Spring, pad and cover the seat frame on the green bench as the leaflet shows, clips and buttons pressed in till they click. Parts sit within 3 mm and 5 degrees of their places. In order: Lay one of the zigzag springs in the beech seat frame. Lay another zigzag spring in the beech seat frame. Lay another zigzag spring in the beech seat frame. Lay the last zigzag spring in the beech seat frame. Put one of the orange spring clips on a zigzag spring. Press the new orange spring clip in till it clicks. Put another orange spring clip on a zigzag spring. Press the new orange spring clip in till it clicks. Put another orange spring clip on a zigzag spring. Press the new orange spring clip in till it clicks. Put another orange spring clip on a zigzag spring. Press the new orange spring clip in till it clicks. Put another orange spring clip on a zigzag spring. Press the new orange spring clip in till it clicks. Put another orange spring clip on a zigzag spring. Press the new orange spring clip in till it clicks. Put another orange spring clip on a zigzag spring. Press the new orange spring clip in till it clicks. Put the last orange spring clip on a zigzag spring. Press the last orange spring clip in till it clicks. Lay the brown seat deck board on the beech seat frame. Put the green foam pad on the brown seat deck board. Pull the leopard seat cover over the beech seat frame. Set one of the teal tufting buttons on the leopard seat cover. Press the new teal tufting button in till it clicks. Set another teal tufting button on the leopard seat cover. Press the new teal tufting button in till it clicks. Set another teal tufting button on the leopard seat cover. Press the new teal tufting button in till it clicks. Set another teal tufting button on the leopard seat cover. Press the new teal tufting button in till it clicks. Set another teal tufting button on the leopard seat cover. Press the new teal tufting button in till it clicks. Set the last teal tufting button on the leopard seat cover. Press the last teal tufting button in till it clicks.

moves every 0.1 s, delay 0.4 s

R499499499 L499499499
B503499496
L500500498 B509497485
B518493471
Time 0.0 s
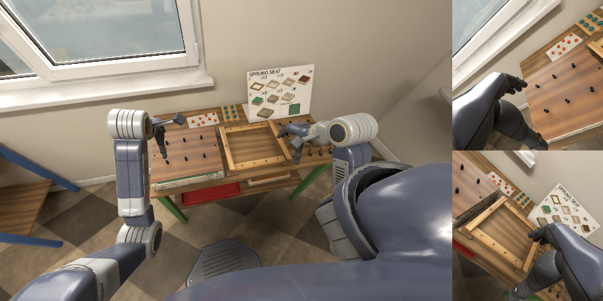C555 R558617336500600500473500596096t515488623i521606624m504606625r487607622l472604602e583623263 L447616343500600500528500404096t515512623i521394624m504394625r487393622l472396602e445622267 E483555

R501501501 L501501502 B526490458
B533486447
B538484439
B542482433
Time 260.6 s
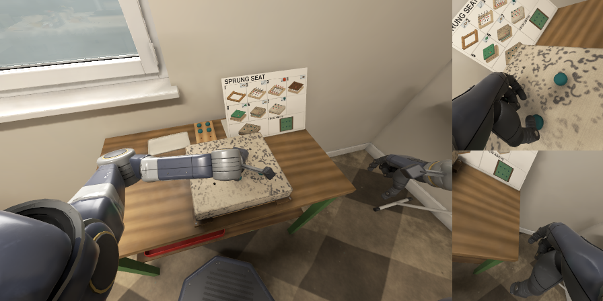C549 R619610313499600500515500599054t515500624i515594625m506544575r490541566l479539559e623581212 L516627335501600505469505405018t517476607i517430608m506456574r490460566l478460558e430594317 E511550

L498516501t502502503
Lt502504505
Lt503505506
L499507502t503506507
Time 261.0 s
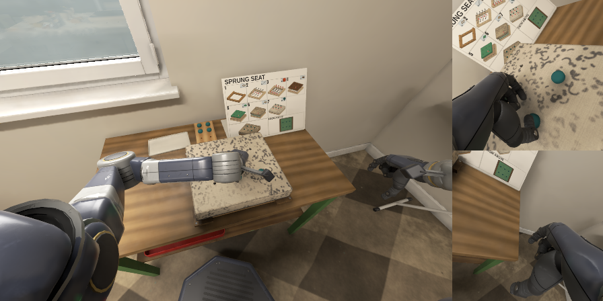C549 R619610313499600500515500599054t515500624i515594625m506544575r490541566l479539559e623581213 L516630335502600505469505405016t515474603i517430608m506456574r490460566l478461559e429596316 E511550

L499500502
L498495500t503506507
L498491496
L497492490
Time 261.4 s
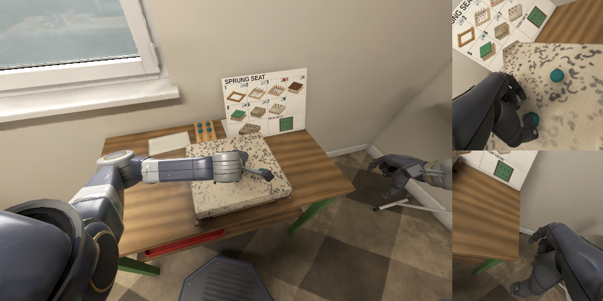C549 R619610313499600500515500599054t515500624i515594625m506544575r490541566l479539559e624581214 L516630336502600505469505405015t515473602i517430607m506456574r490460566l479461559e429595317 E511550

L495496486t499499498
L495502487t498497497
L496506491e497501498
L498510495m500500501
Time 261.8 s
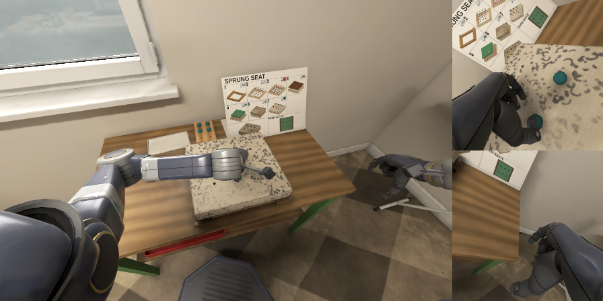C549 R619610313499600500514500599054t515500624i515594625m506544575r490541566l479539559e623581212 L515627335501600504469504405021t518479609i517430607m506456574r490460566l479461559e430594317 E511550

L499512499t500499499
L499509499
hold
hold
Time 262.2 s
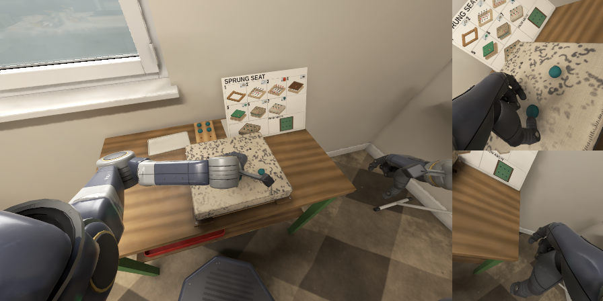C549 R619610313499600500515500599054t515500624i515594625m506544575r490541566l479539559e623581212 L514628330501600505469505405020t517477607i517430607m506456574r490460566l479461559e429595316 E511550

L499499500
hold
hold
Lt500495500i500505500
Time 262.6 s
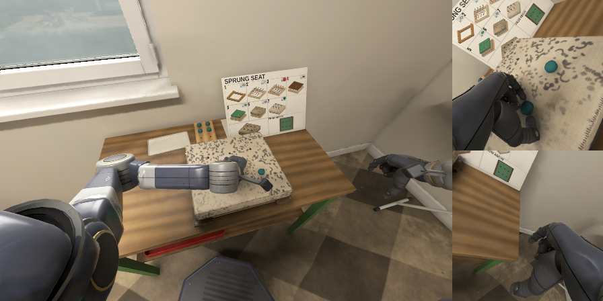C549 R619610313499600500515500599054t515500624i515594625m506544575r490541566l479539559e623581212 L514631330501600505469505405019t517476606i517430607m506456575r490460566l479461559e428597315 E511550

hold
Li501505500
Li501505500
Li500502500
Lt500501499i500501499m500500499r500500499
Lt500498498i500503498m500500497r500500497l500500498
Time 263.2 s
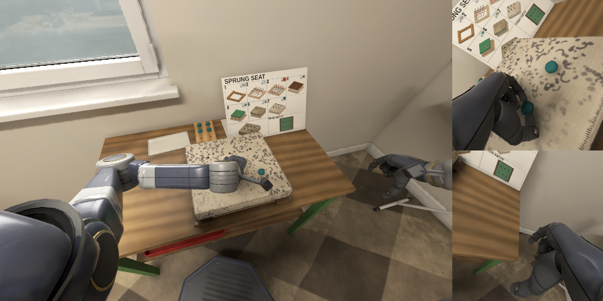C549 R619610313499600500515500599054t515500624i515594625m506544575r490541566l479539559e623581212 L514631330501600505469505405012t517472606i517434607m506456575r490460566l479461559e428597315 E511550

Lt501497498i501504498
L499499499t501496499i501506498m500500497r500500497l501500497
L499498499t501496499i501507498m500500497r500500497
L499497499t500498500i500505499m500500497r500500497l501499498
L499497499t500499500i500504499m500500497r500500497l500500498
L499497499t500498499i501504498m500500497l500500498
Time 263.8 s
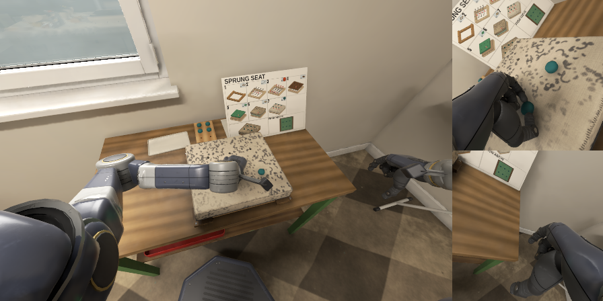C549 R619610313499600500515500599054t515500624i515594625m506544575r490541566l479539559e623581212 L514631330501600505469505405011t517472605i518436607m507456573r490460565l479461558e428597315 E511550

Lt500499499r500499498l500499498
Ll500499499
Lt500498498m500500499
Lt500497498i501505497m500500499r500499499l500499499
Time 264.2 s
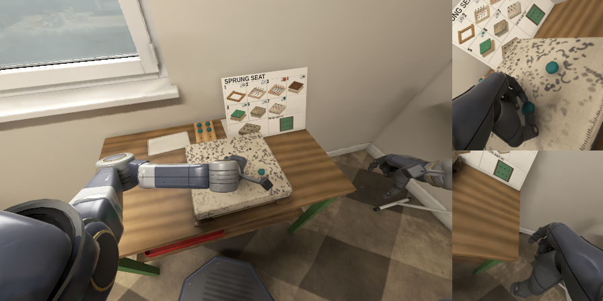C549 R619610313499600500515500599054t515500624i515594625m506544575r490541566l479539559e623581212 L514631330501600505469505405010t517471607i518436608m507456568r490460561l479460555e428596315 E511550

L499500499t500499499i500503499
L499501499t500501500i500501500m500500501r500501500l500501500
L499502499t500502500i500498500m500500501r500501501l500501501
L499503499t500503500i500497500
Lt500504500i500495500
Li499495500m500500502r500500502l501500501
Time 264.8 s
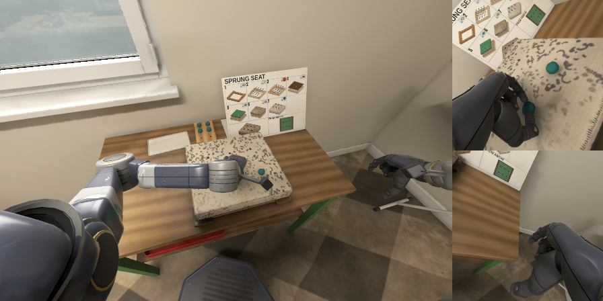C549 R619610313499600500515500599054t515500624i515594625m506544575r490541566l479539559e623581212 L514631330501600505469505405010t517471606i518436608m507456566r490459558l478459552e428596315 E511550

L499497499m500501505l500500502
L499492499m500500505r500500502
L496486504i500500499m500500505r500500502l500500502
L492479511r500500502e493488504
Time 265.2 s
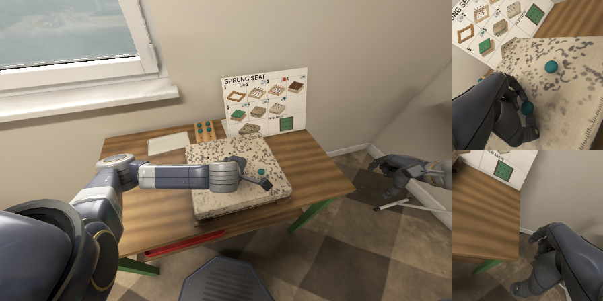C549 R619610313499600500515500599054t515500624i515594625m506544575r490541566l479539559e623581212 L514631330501600505469505405015t517474606i518433608m507456567r490460559l478460553e428597315 E511550

L485481522500501500500r500500502l500500502e484486501
L478490535500502500500r500500502e474489494
L474497543500502500500r500500502l500500502e471492489
L473499545500502499500r500500502e474492488
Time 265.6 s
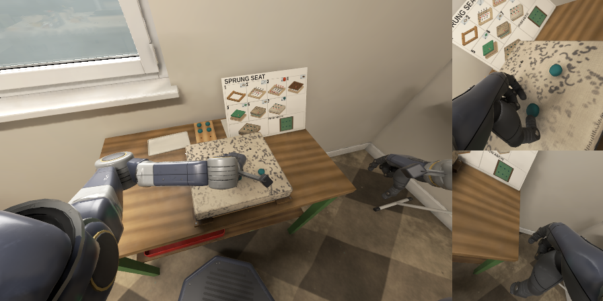C549 R619610313499600500515500599054t515500624i515594625m506544575r490541566l479539559e623581212 L513628331501600505469505405018t517476606i517430608m507456572r490460562l478460556e428596315 E511550

L473500545500503499500l501501502
L473500545500503500500
L473499545501503500500
L473499545e491491498
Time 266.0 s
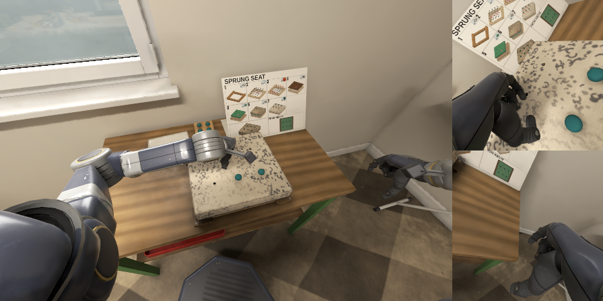C549 R619610313499600500515500599054t515500624i515594625m506544575r490541566l479539559e623581212 L504623348501600504467505406018t517476606i517430607m507456574r490460565l478460558e419591314 E511550

L473500543500502500500
L475502540500503500500
L478504536
L482507531501502500500
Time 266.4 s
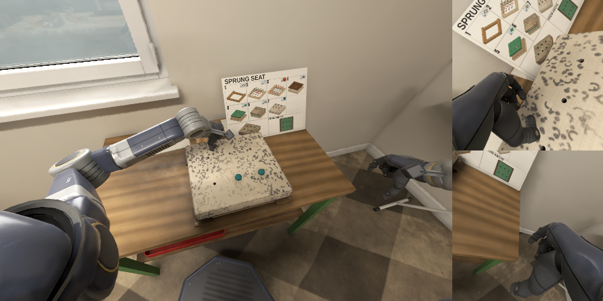C549 R619610313499600500515500599054t515500624i515594625m506544575r490541566l479539559e623581212 L492623369502600504462505407018t517476606i517430607m507456574r490460566l479461560e411588310 E511550

L485510526
L486512522501501500500e505500504
L487513521501501500500e505499504
L487513520
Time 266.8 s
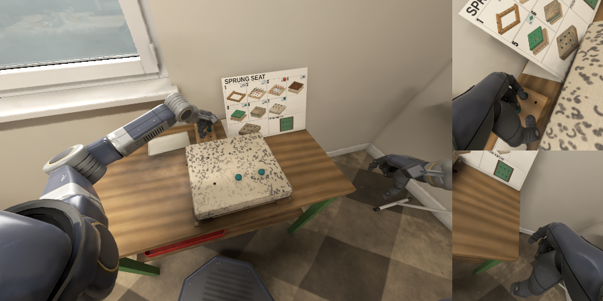C549 R619610313499600500515500599054t515500624i515594625m506544575r490541566l479539559e623581212 L482625386502600504460504409018t517476606i517430607m507456574r490460566l479461560e410585311 E511550

L488513520500501500500
L487513520500502500500
L489512518
L491509514
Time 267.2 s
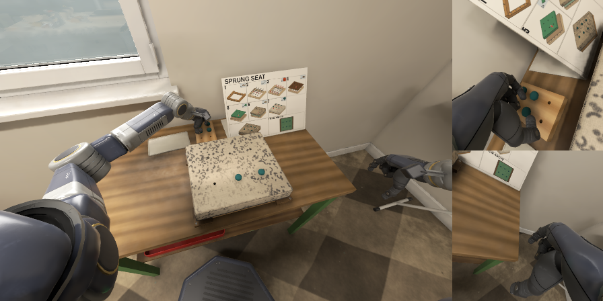C549 R619610313499600500515500599054t515500624i515594625m506544575r490541566l479539559e623581212 L477631397502600504458505410018t517476606i517430607m507456574r490460566l479461560e412585312 E511550

L494505508
L497501503
hold
hold
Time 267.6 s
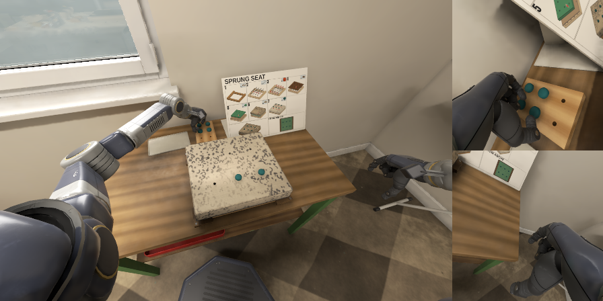C549 R619610313499600500515500599054t515500624i515594625m506544575r490541566l479539559e623581212 L472636405502600504456504410018t517476606i517430607m507456574r490460566l479461560e416586315 E511550

L500507499
L499514499501501500500
L499515498
L499513499
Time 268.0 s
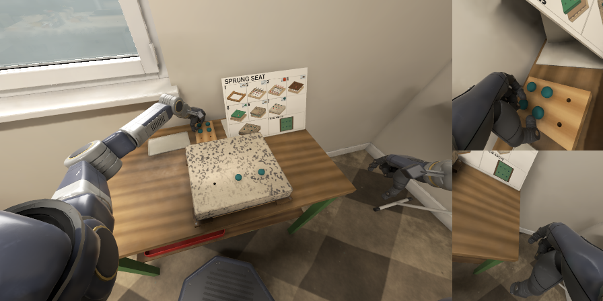C549 R619610313499600500515500599054t515500624i515594625m506544575r490541566l479539559e623581212 L471637408502600504456504410018t517476606i517430607m507456574r490460566l479461560e418586315 E511550

L500511499
L500508499
hold
hold
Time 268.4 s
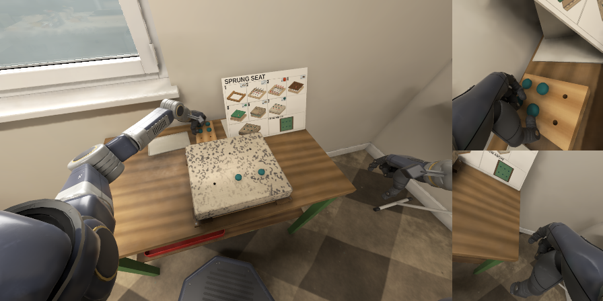C549 R619610313499600500515500599054t515500624i515594625m506544575r490541566l479539559e623581212 L471642408502600505455505411018t517476606i517430607m507456574r490460566l479461560e418588314 E511550

hold
L499500499t500495500i501505500
L499501499
Li500505500
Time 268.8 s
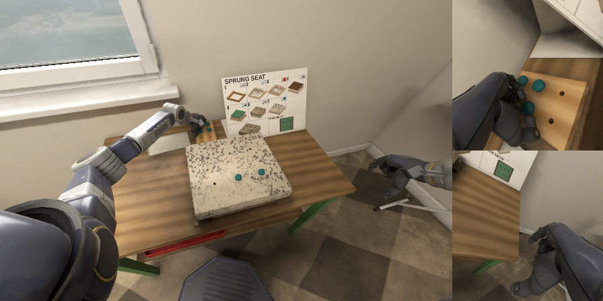C549 R619610313499600500515500599054t515500624i515594625m506544575r490541566l479539559e623581212 L471646408502600505455505411018t517476606i517430607m507456574r490460566l479461560e419590314 E511550

Li500505500
Lt500503500i500501500
Lt500500499i501502499m500500499r500500499l500500499
Lt500497498i501503498m500500497r500500497l500500497
L500499499t500495498i501505498
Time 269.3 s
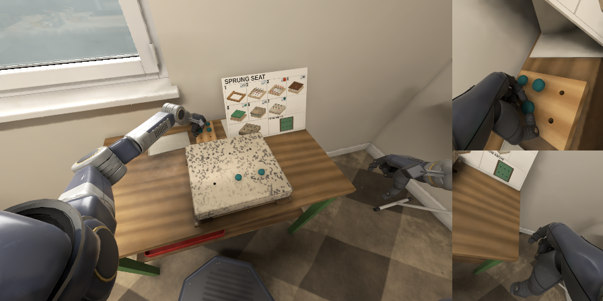C549 R619610313499600500515500599054t515500624i515594625m506544575r490541566l479539559e623581212 L471646408502600505455505411011t517472606i517435608m507456574r490460566l479461560e419590314 E511550

L500496499t500495499i500506498m500500497r500500497l501500497
L500492499t500495499m500500497r500500497e498494502
L499490499i501507497m500500497l501499498
L499490499t500494498m500500497r500500497l500500498
L499491499i501507497m500500497l500500498
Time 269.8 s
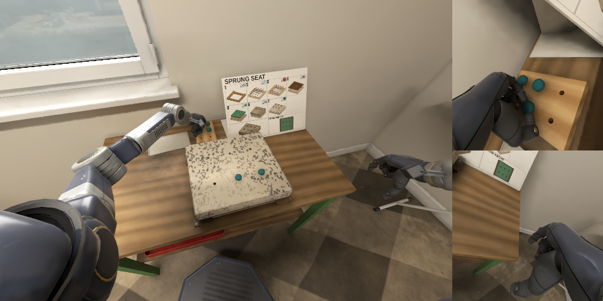C549 R619610313499600500515500599054t515500624i515594625m506544575r490541566l479539559e623581212 L471646408502600505455505411010t517472606i518436607m507456571r491460563l479461557e419590314 E511550

L499490499m500500497r499500497l500500498
L500488499
L500485498m500499498r500499498l500499498
L501483494
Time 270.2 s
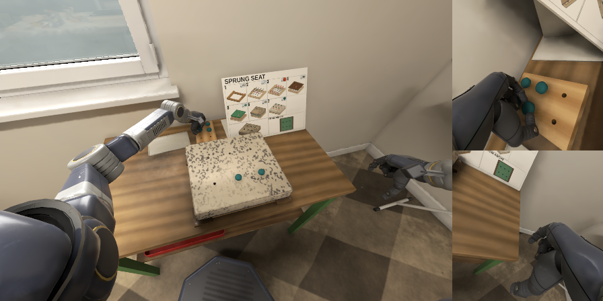C549 R619610313499600500515500599054t515500624i515594625m506544575r490541566l479539559e623581212 L471643407502600505455505411010t517471607i518436608m507456568r491460560l479460554e418588315 E511550

L503482487500501499500
L506480475500503499500m500499499r499498499l500499499e484495492
L509479463500504500500e479495487
L512481455499505500500
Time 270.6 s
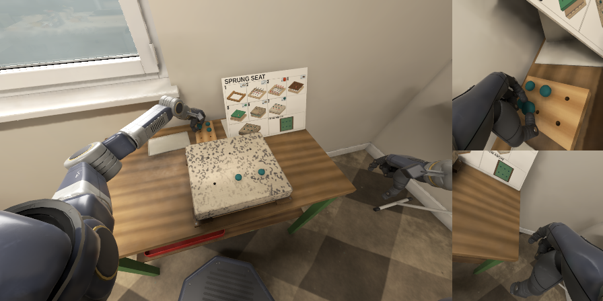C549 R619610313499600500515500599054t515500624i515594625m506544575r490541566l479539559e623581212 L471638407502600505455505411010t517471607i518436608m507456564r490460557l479460552e417586315 E511550

L513483451499505500500
L513488449500505500500
L514492448499506500500e485503483
L514496448499506500500e487503484
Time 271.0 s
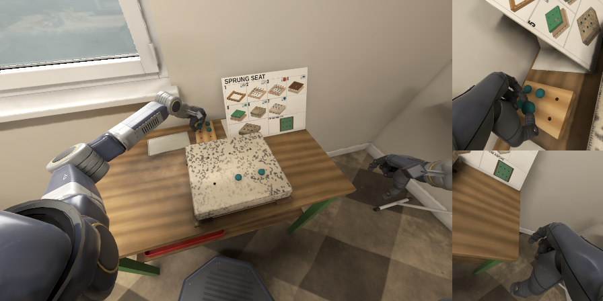C549 R619610313499600500515500599054t515500624i515594625m506544575r490541566l479539559e623581212 L473629397502600505452506412011t517471607i518436608m507455563r490458556l478458551e410585311 E511550

L514499448499506500500e490507484
L514501447499506500500e492508485
L514500447499506500500e493507486
L514500447499506500500e495508487
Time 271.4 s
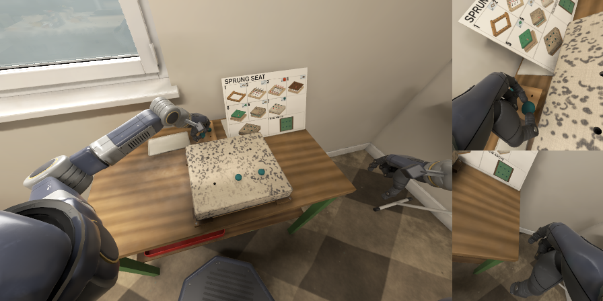C549 R619610313499600500515500599054t515500624i515594625m506544575r490541566l479539559e623581212 L479624375503600505445506417011t517471607i518436608m507454563r490458556l478458551e402586303 E511550

L514500448500506500500e497508488
L514501451500505500500e499508491
L512502455499505500500e501507494
L508504467e501507495
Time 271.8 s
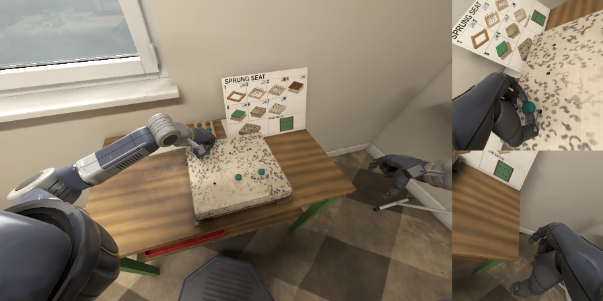C549 R619610313499600500515500599054t515500624i515594625m506544575r490541566l479539559e623581212 L485623352503600504438505422011t517471607i518437608m507454563r490458556l478458551e397590295 E511550

L505504480
L502503491
hold
hold
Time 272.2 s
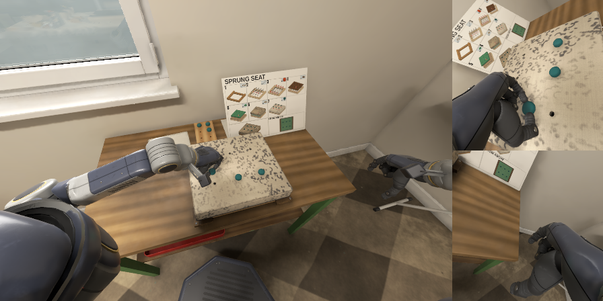C549 R619610313499600500515500599054t515500624i515594625m506544575r490541566l479539559e623581213 L491624330503600504432505427011t517471607i518437608m507454563r490458556l478458551e396593291 E511550

hold
hold
L500500499
L500503499
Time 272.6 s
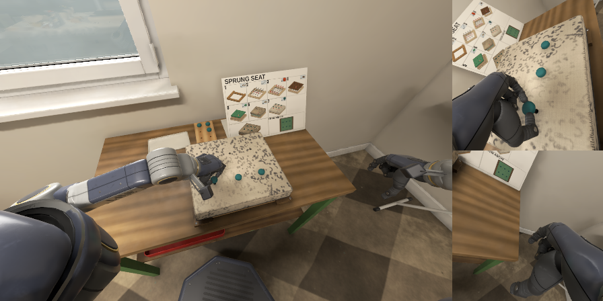C549 R619610313499600500515500599054t515500624i515594625m506544575r490541566l479539559e623581213 L492625325503600504431505428011t517471607i518437608m507454563r490458556l478458551e397595290 E511550

L499506499
L499507499
L499507499
L499507500
L499506500
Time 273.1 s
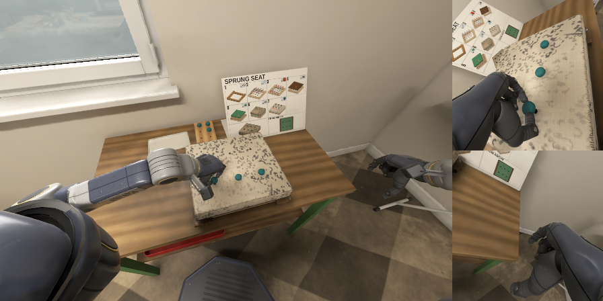C549 R619610313499600500515500599054t515500624i515594625m506544575r490541566l479539559e623581212 L492626325503600503431505428011t517471607i518437608m507454563r490458556l478458551e397595290 E511550

L500504499
L500503499
hold
hold
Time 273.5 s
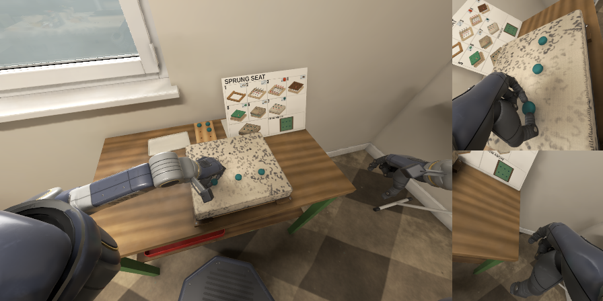C549 R619610313499600500515500599054t515500624i515594625m506544575r490541566l479539559e623581213 L492630325503600504431505428011t517471607i518437608m507454563r490458556l478458551e397597288 E511550

L499501499t500496498i501505498r500499500
Lt500499499i500502499r500499500
Lt500501500i500499500r500501500
Lt500503500i500498500r500501500
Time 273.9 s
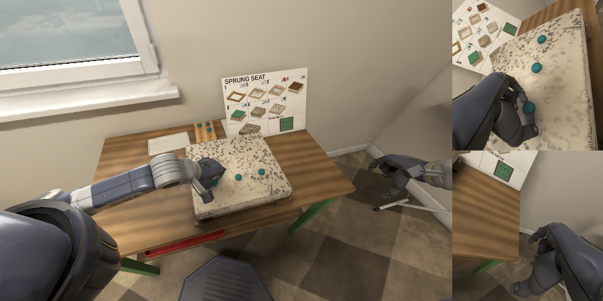C549 R619610313499600500515500599054t515500624i515594625m506544575r490541566l479539559e623581213 L492631325504600504431505428011t517471607i518436608m507454563r490458556l478458551e397598287 E511550

L500499499t500505501i500497500
L500498499t499505500i499496500
L499495499i499496500m500501505r500500503l501502502
L499493499t500501500m500502507r500501504l501502505
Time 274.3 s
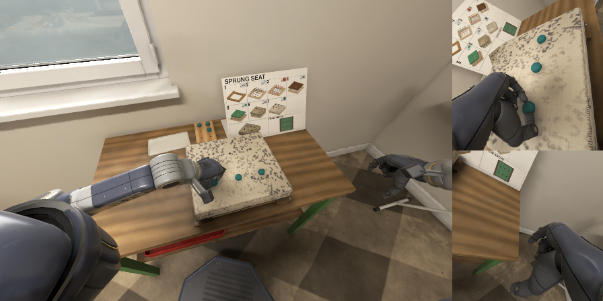C549 R619610313499600500515500599054t515500624i515594625m506544575r490541566l479539559e623581213 L492631325503600503431505428011t517471606i518435608m507454563r490458556l478458551e397598287 E511550

L501492502m500502507r500501507l500501504
L504492504m500500506l500501503
L507494507m500500504r500501504l500500503
L508496508r500500502l500500503
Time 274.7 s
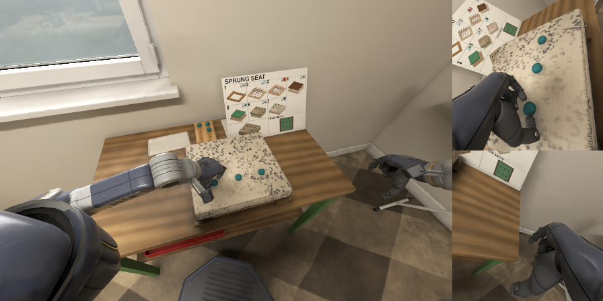C549 R619610313499600500515500599054t515500624i515594625m506544575r490541566l479539559e623581213 L492629325503600504431505428019t516477606i517431608m507455566r490458558l479460552e397597287 E511550

L506500506r500500502
L503503503m500500501l500500502
L501506501r500500501l501500501
L499509500l501500501
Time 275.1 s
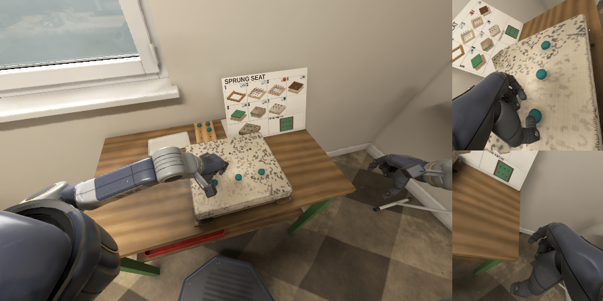C549 R619610313499600500515500599054t515500624i515594625m506544575r490541566l479539559e623581213 L495627327503600503431505428018t517477607i517430608m507456573r490460564l478461557e399596291 E511550

L499509499
L499511499
L499513500
L499514500
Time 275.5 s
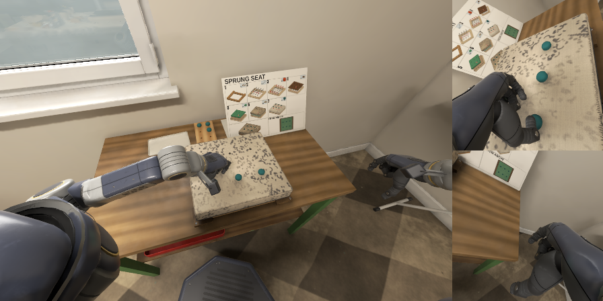C549 R619610313499600500515500599054t515500624i515594625m506544575r490541566l479539559e623581212 L496628329503600503431505428018t517477607i517430608m507457574r490460566l478461559e401597293 E511550

L500513501t502503505
L500512501500500500500
L500506502t503505507e498499499
L500500502
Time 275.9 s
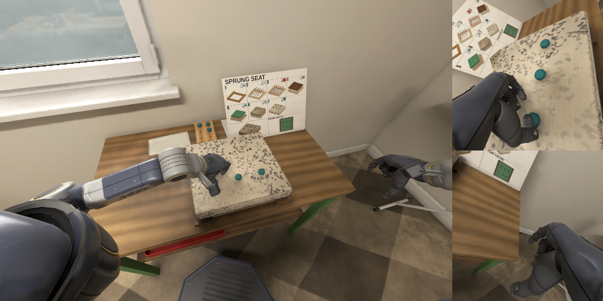C549 R619610313499600500515500599054t515500624i515594625m506544575r490541566l479539559e624581214 L496630329503600504431505428016t515474603i517430608m507456574r490460566l479461559e401598293 E511550

L499495500t503505507
L497492497t502505505
L493492492
L490496489t500500499
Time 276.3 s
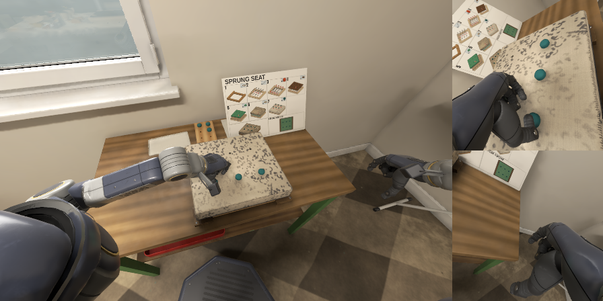C549 R619610313499600500515500599054t515500624i515594625m506544575r490541566l479539559e624581213 L496629329503600504431504428017t516475605i517430608m507456574r490460566l479461559e401597294 E511550

L491502490t499497497
L494506493t498497497
L497510496t499498498
L499513498
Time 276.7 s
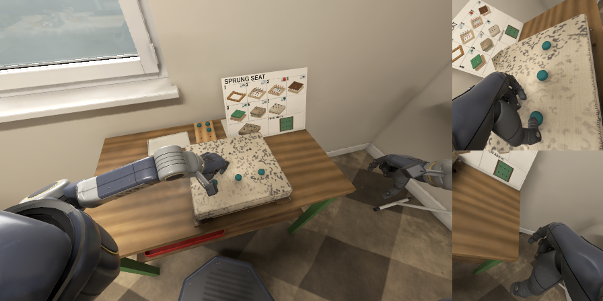C549 R619610313499600500515500599054t515500624i515594625m506544575r490541566l479539559e623581212 L494627327503600504431505428022t518480610i517430608m507456574r490460566l479461559e399596293 E511550

L500509499
Lt500500499
hold
hold
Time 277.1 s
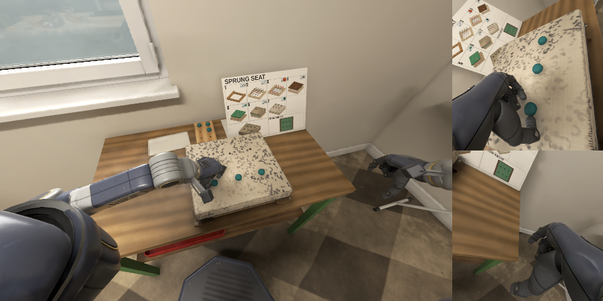C549 R619610313499600500515500599054t515500624i515594625m506544575r490541566l479539559e623581213 L492630325503600504431505428019t517477607i517430608m507456574r490460566l479461559e397597287 E511550

Lt501495500i501505500
hold
Lt500496500i500505500
Lt500498500i500505500
Lt500501500i500501500
Lt500501499i501502498m500500499
